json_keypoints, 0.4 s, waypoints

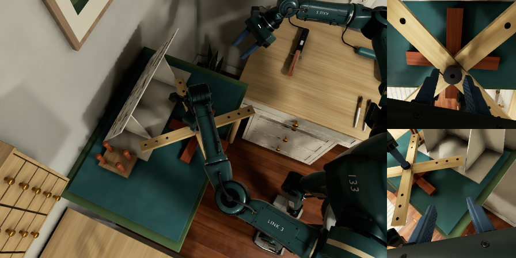R 569 -279 217, 43 61 -67, 82 -57 0, 51. L 579 15 136, 2 2 -100, -11 -99 -2, 40. Base. Camera 374 374 1117, 19 -32 -93, -87 -49 -2
{"right": {"points": [517.1, -352.0, 297.4, 539.7, -259.0, 216.9, 597.5, -299.6, 217.2]}, "left": {"points": [576.4, 12.6, 256.2, 575.5, -15.1, 135.7, 582.2, 44.6, 136.8]}, "base": [0.0, 0.0, 0.000]}

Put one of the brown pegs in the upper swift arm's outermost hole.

{"right": {"points": [517.0, -351.8, 297.4, 539.6, -258.8, 216.9, 597.3, -299.4, 217.2]}, "left": {"points": [579.6, 100.0, 272.3, 617.8, 73.9, 158.9, 623.2, 121.7, 160.0]}, "base": [0.1, 0.0, 0.000]}
